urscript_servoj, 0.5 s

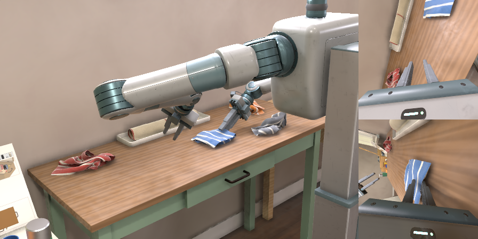R joints 55 46 -83 86 126 -43 7, 585 -122 890, 0 82 -57, 0 -57 -82, 20. L joints 71 63 -101 144 23 -72 27, 501 248 1004, 61 -13 -78, -74 -44 -50, 34. Torso joints 838. Base. Camera -718 1181 1622, 73 -59 -34, -64 -77 -4
servoj([0.9512, 0.8010, -1.4573, 1.5029, 2.2071, -0.7552, 0.1150]) # right
rq_move(214) # right
servoj([1.2307, 1.1025, -1.7566, 2.5184, 0.4058, -1.2604, 0.4756]) # left
rq_move(186) # left
set_torso([0.838])
set_base([0.000, 0.000, 0.0000])

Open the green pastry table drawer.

servoj([0.9609, 0.8538, -1.4345, 1.5241, 2.2236, -0.7981, 0.1087]) # right
rq_move(208) # right
set_base([0.000, 0.000, 0.0002])
